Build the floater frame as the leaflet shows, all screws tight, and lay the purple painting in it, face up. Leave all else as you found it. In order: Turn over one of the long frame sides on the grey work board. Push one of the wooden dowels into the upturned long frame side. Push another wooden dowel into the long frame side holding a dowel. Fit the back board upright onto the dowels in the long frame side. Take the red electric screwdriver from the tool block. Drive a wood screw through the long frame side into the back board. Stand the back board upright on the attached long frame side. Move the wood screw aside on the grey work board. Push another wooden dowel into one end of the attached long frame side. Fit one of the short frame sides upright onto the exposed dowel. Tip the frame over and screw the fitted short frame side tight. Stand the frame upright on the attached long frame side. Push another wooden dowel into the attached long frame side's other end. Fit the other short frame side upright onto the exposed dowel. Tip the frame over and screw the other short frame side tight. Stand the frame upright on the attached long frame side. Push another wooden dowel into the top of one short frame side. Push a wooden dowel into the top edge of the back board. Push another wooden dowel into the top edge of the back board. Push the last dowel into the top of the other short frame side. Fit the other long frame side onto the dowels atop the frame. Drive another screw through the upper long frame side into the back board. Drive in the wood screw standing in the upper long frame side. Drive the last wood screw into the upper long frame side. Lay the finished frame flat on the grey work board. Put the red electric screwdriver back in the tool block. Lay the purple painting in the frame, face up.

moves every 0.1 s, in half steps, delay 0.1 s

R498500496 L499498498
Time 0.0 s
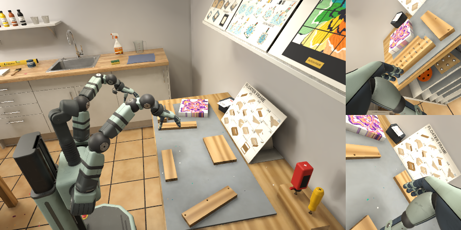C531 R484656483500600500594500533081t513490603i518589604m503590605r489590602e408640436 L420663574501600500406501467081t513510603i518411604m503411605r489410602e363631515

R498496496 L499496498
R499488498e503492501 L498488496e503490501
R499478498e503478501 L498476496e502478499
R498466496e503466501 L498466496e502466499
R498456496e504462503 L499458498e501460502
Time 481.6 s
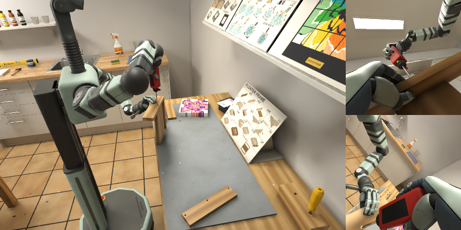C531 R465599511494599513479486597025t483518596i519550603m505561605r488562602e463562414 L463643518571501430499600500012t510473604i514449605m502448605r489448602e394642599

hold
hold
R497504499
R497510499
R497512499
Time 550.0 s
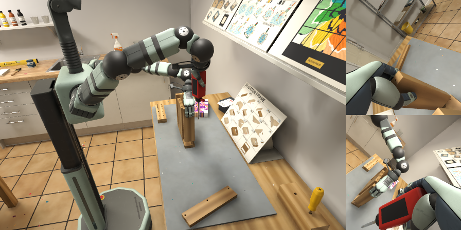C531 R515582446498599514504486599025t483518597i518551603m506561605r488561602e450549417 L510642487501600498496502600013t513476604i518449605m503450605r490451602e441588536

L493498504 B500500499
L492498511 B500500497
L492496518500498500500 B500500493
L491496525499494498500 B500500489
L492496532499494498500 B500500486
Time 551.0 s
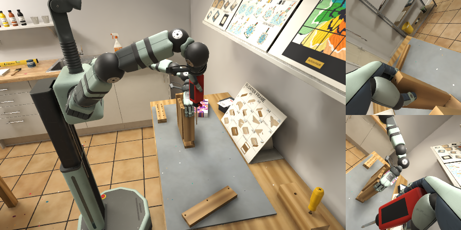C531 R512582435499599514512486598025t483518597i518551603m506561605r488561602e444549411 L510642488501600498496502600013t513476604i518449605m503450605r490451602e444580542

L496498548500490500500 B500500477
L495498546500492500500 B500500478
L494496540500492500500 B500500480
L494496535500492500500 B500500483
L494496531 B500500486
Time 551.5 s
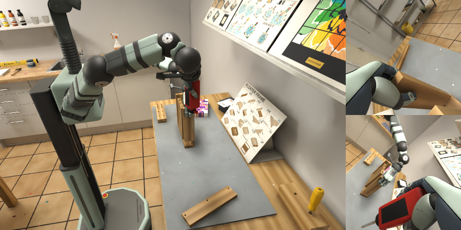C531 R507582424500599514519486597025t483518597i518551603m506561605r488561602e438549405 L510642488501600498496502600013t513476604i518449605m503450605r490451602e448575546

L495496525500496500500 B500500489
L495496516 B500500493
L496498509
hold
hold
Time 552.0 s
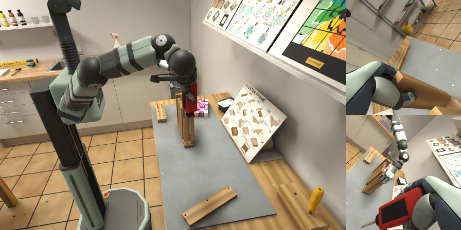C531 R504582419501599514523486596025t483518597i518551603m506561605r488561602e435549403 L509642488501600498496502600013t513476604i518449605m503450605r490451602e449574547

hold
L494502501
L493506499502498499500
L495508498
L495506498501498497500
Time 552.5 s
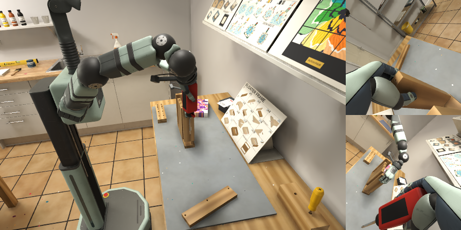C531 R504582420501599514523486596025t483518597i518551603m506561605r488561602e435549403 L509643488501600499495502600013t513476604i518449605m503450605r490451602e449574547

L496504500
hold
hold
hold
Li499508498m500501500r500503498
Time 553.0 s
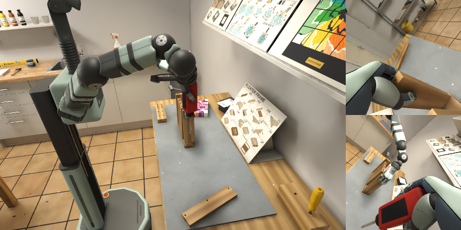C531 R504582420501599514523486596025t483518597i518551603m506561605r488561602e435549403 L509644487502600499494501600013t513476604i518449605m503450605r490451602e449574547

hold
L494498501
hold
L495496503
Li499509497r500502499
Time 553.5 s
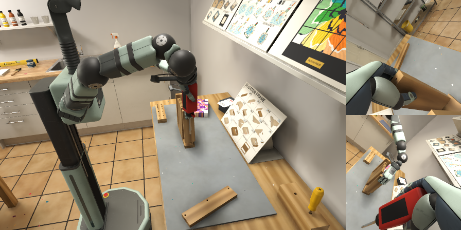C531 R504582420501599514523486596025t483518597i518551603m506561605r488561602e435549403 L509644487502600499495501600014t513475604i518449606m503449605r490451602e449574547

hold
hold
L496502502
L496504502
L496506502
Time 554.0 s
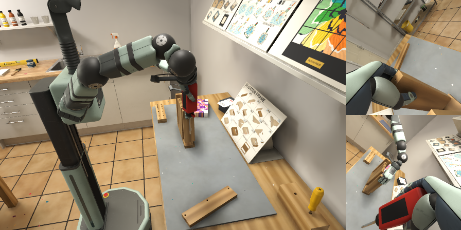C531 R504582420501599514523486596025t483518597i518551603m506561605r488561602e435549403 L509645487502600499494501600014t513475604i517449606m503449605r489451602e449574547

L495506503
L495510503
L496512505
Rr501491497 L497516504
L497520504t499486496m501503499r500501500
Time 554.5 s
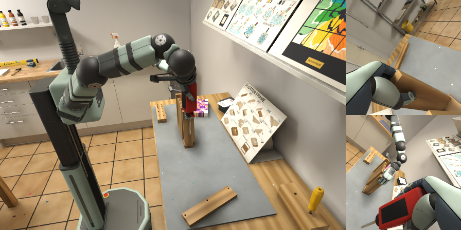C531 R504582420501599514523486596025t483518597i518551603m506561605r488561602e435549403 L509646487502600499494501600013t513475604i517449606m503449605r489451601e449575547

L497520504
L495518503
L495516503
L495516503
L495516503
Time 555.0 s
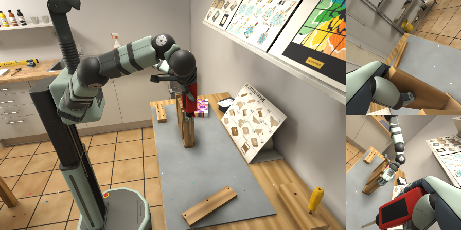C531 R504582420501599514523486596025t483518597i518551603m506561605r487561602e435549403 L509649487502600499494501600013t512475604i517449606m504449605r489451602e450577547

L495516503
L496518502
L497518504
L496520505
L496524505
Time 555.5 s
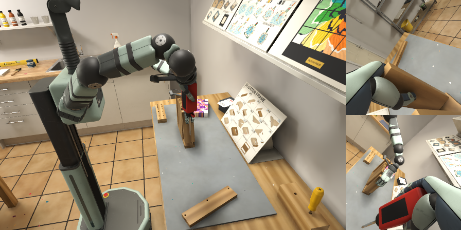C531 R504582420501599514523486596025t483518597i518551603m506561605r487561602e435549403 L509652487503600499494501600013t512475604i517449606m504450605r489451602e450578546

L496524502t501485495m499501499
L496526502
L496530502t502484495m499502499
L497534504
L497540504
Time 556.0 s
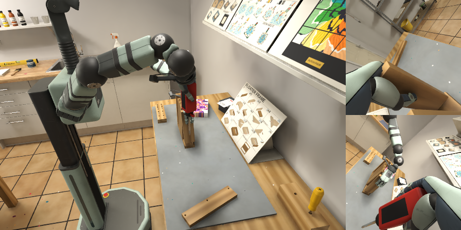C531 R503582420501599514523486596025t483518597i518551603m506561605r487561602e435549403 L509653487503600499494501600014t513477604i517451605m503451604r489452601e451579546

L497544504
L497544504
L496548505
L503500501500500500500
hold
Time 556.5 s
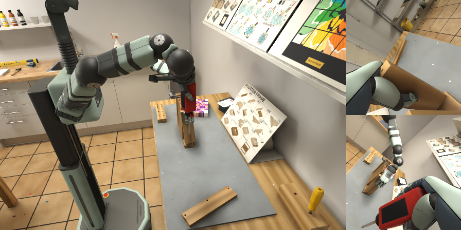C531 R503582420501599514523486596025t483518597i518551603m506561605r487561602e436549404 L509654487504600499494501600014t514479605i517453605m503452604r489452601e451581545

L504504500
Li500507497
Lt499483495
hold
hold
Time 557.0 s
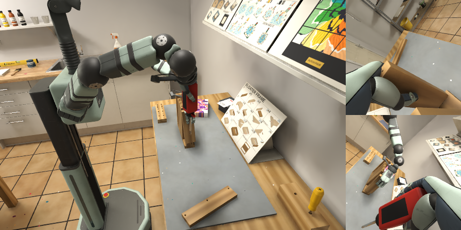C531 R504582420501599514523486596025t483518597i518551603m506561605r487561602e435549403 L510653487504600500494500600013t515478605i517452605m503452604r489452601e450579545

L498512501
L496518502
L495524503
L495528503
L495532503
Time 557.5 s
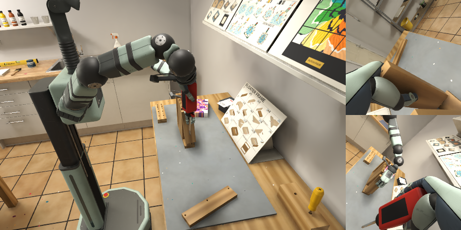C531 R504582420501599514523486596025t483518597i518551603m506561605r487561602e435549403 L510653486505600500494501600013t514478605i517452604m503452604r489452601e451579545

L497534504
L497536504
L496538505
Li500505498
L497538506
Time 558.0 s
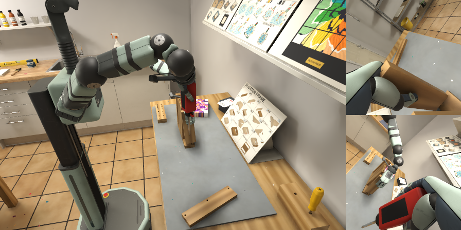C531 R503582420501599514523486596025t483518597i518551603m506561605r487561602e435549404 L510653486506600500494501600014t514479605i517453604m503452604r489452601e451580544

hold
hold
L496534505
L496530505
L496522505
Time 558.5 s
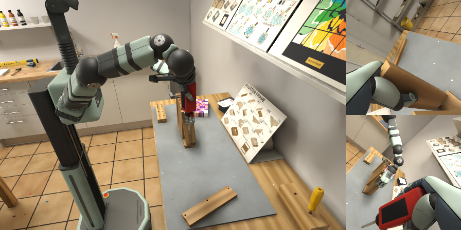C531 R503582420501599514523486596025t483518597i518551603m506561605r487561602e436549404 L510653486506600500494501600014t514478605i518452604m503452604r489452601e451580544

Rm498483493r502492498 L494516506
L494510506
L496504505497500504500
L496502505498502505500
L496500505498502508500i499506498
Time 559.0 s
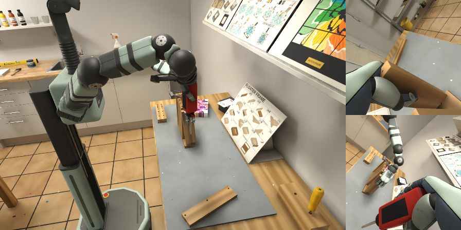C531 R504582420501599514523486596025t483518596i518551603m506561605r487561602e435549404 L510653487504600500494500600014t514478605i518452604m503452604r489452601e450579545

L496498502499502510500
L496498502499500510500
L495496503499500507500
L495496503498502505500
Lt502485496i500509497m501503499
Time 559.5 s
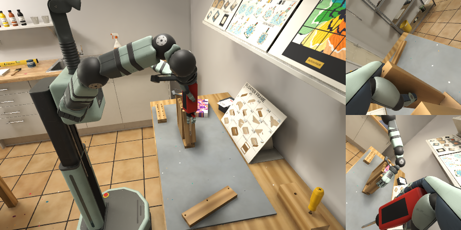C531 R504582419501599514523486596025t483518596i518551603m506561605r487561602e435549403 L511653487498600500495500600014t513477604i517451605m503451604r489452601e451582543

hold
hold
L495496503
L495494503
L495492503
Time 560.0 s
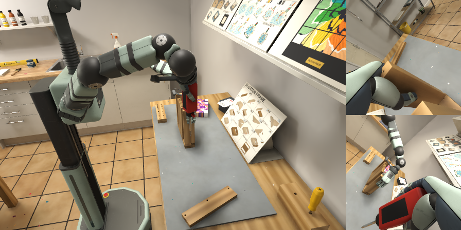C531 R504582420501599514523486596025t483518596i518551603m506561605r487561602e435549403 L511652487496600499496501600013t514477605i517450605m504451605r489452601e451583543

L496492502
hold
L495494503503502501500
hold
hold
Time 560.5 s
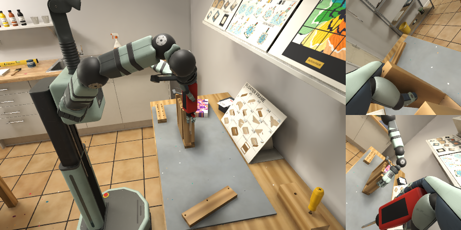C531 R504582420501599514523486596025t483518596i518551603m506561605r487561602e435549403 L511651487496600500497500600013t514477605i517450605m504451605r489452601e451582543

L497498504
hold
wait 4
L495498503
L496502505
L496504505
